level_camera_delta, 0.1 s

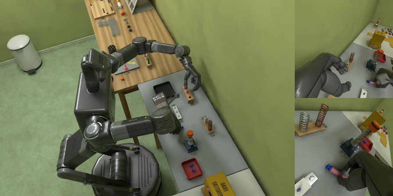R -35 1449 958, 0 100 0, 55 0 -84, 2, tips 15 34 125, 16 59 126, 6 44 74, -10 40 66, -21 39 60. L 66 1301 1141, -33 70 -63, -88 0 47, 26, tips 15 -26 124, 24 -67 125, 6 -68 125, -10 -40 66, -22 -39 60. Base. Camera 1466, -11 76 64, 99 14 0

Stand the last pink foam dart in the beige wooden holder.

R500500500500500500498t501507497i501493497m500500497r500500497l500500497 L500500500500500500499t500500500i500501500m500501500r500500500l500500500 B500500500
